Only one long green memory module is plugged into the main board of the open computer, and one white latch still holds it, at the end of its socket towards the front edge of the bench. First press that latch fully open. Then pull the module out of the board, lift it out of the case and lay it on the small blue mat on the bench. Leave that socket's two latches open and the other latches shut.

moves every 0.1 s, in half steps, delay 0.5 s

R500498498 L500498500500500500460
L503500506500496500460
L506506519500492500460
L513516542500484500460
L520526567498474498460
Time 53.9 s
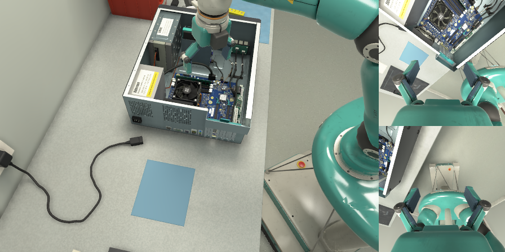C560 R609614423500600500590500544096e676558396 L514625368500600500590500544096e571559323

L523534581498468498460
L524540585498466498460
L525546581500464498465
L522552573500464498500
L519558563500464498500
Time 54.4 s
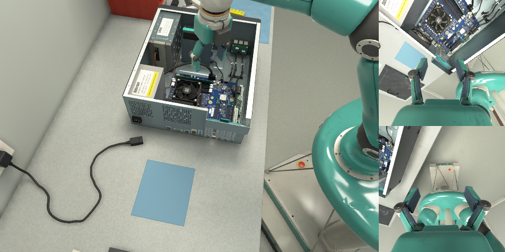C560 R609614423500600500590500544096e676558396 L516628374500600500585500552057e570560326

L516562554498464498500
L513568544498462498500
L512576538500462498500
L509582527500464498500
L506584517500466498500
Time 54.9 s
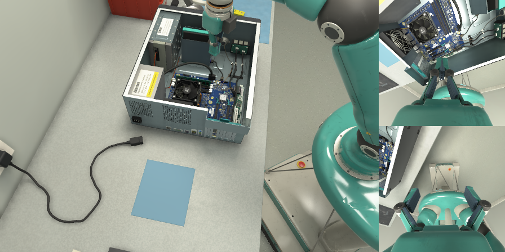C560 R609614423500600500590500544096e676558396 L522641396503600498564500577000e565566340

L503574508500470498500
L502556504500478498500
L502532500500488500500
L502510498
L500500498
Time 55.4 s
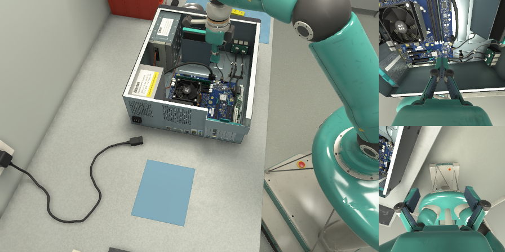C560 R609614423500600500590500544096e676558396 L525662407506600498534500594000e560575352

hold
hold
hold
hold
hold
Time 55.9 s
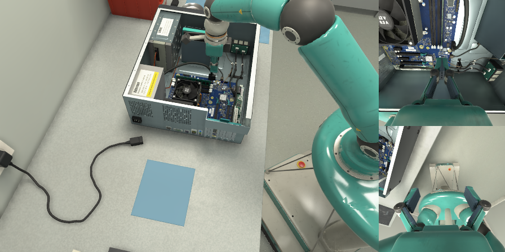C560 R609614423500600500590500544096e676558396 L526673408507600498520500598000e557581355

hold
L502494498
hold
hold
hold
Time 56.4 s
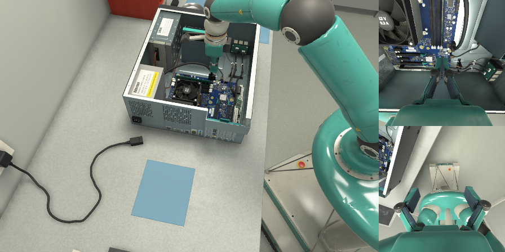C560 R609614423500600500590500544096e676558396 L526673408507600499520500598000e557581355

L504508500500500498500
L510520501
L514536502498500496500
L514546504499500494500
L510548503
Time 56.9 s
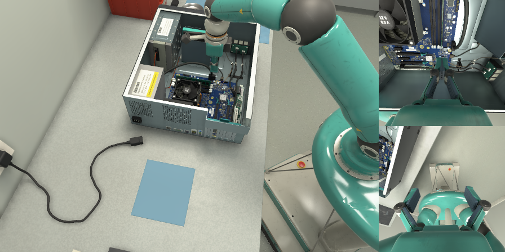C560 R609614423500600500590500544096e676558396 L526673407507600499520500598000e557580355

L504544500
L502536498
L500530498
L500524498
L500518498
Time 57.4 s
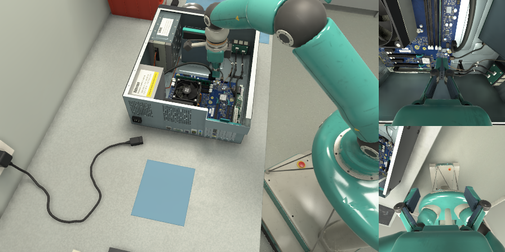C560 R609614423500600500590500544096e676558396 L528682408510599498520500598000e555584357

L502518500
L502518498
L504522498
L506526499
R498498502 L510526497
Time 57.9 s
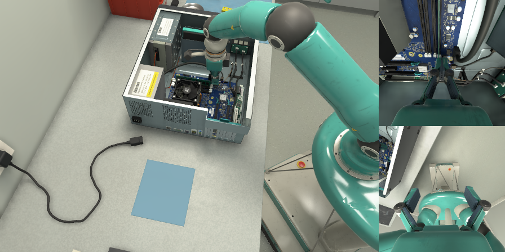C560 R609614423500600500590500544096e676558396 L529691408510599498520500598000e553590360

L515524496
L517524496
L512520497
L510520497
hold
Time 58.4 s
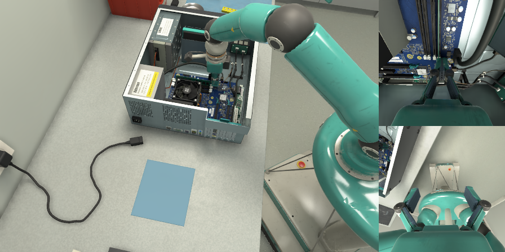C560 R610614422500600500590500544096e676558396 L529693408509600498520500598000e552591360

hold
L508510497
L508498497498500498520
L506478497
L500456496500500502500
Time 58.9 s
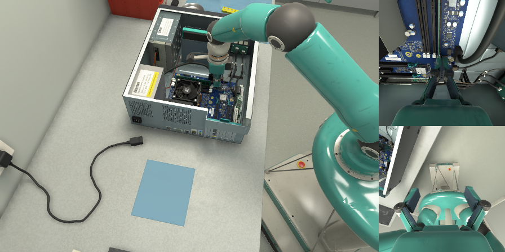C560 R610614423500600500590500544096e676558396 L531694408509600499520499598000e553590360

L482440498503502512500
L466440498504502521500
L447462504504500521500
L439488507502498516500
L449502506503500512500
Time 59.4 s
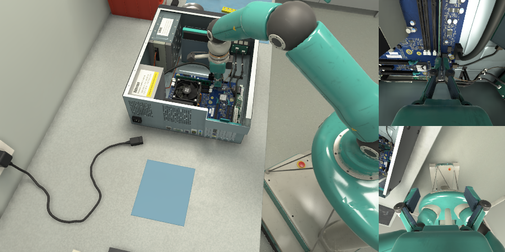C560 R609614423500600500590500544096e676558396 L531691408509600498520500598005e553589360

L468502502501500508500
L486498500502500504500
hold
hold
L496502502
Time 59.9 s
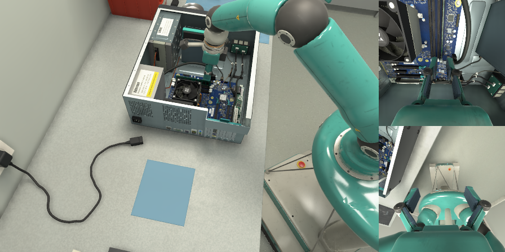C560 R609614423500600500590500544096e676558396 L519682408494600501520500598020e555583356

L488504503
L477512503
L471518505
L475524503
L484524502
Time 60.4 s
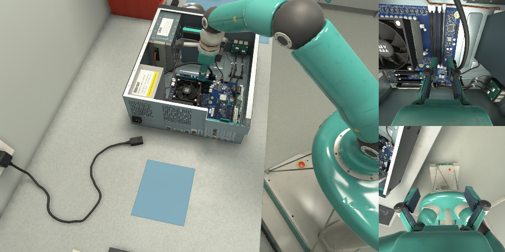C560 R609614423500600500590500544096e676558396 L516682409491600502520500598020e554585357

L490520501
L494512501
L498506500
hold
hold
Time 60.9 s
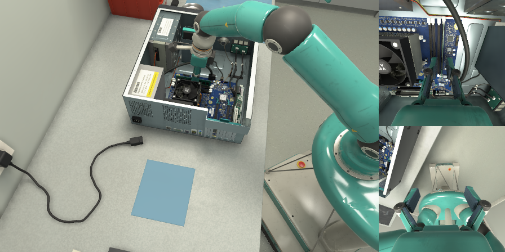C560 R609614423500600500590500544096e676558396 L510687410492600502520500598020e551591359

L500496500500500500480
hold
hold
hold
hold
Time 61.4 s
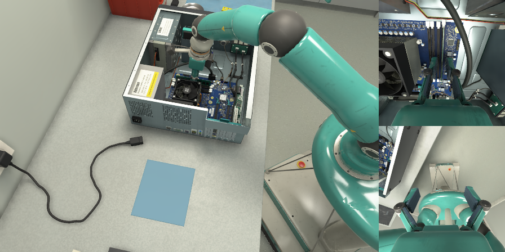C560 R609614423500600500590500544096e676558396 L509690410492600502520500598020e550594360

hold
hold
hold
hold
L500492498
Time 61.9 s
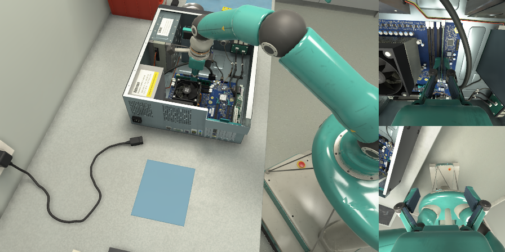C560 R609614423500600500590500544096e676558396 L509690410492600502520500598003e550594360

L500486498
L500476498
L500468498
L500456498
L500446498
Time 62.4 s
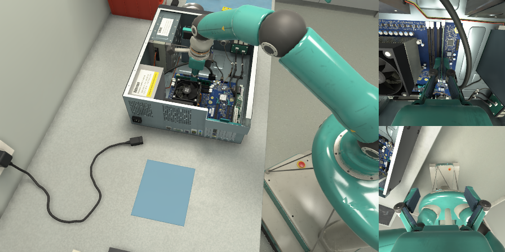C560 R609614423500600500590500544096e676558396 L509690410492600502520500598002e550594360

L506448497
L506462499
L506460499
L508454497
L508462497
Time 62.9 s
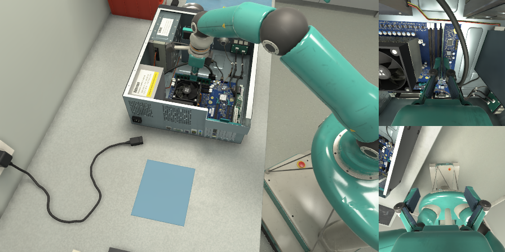C560 R609614423500600500590500544096e676558396 L509685410491600502520500598002e551592359

L506478499
L502490500
hold
hold
hold
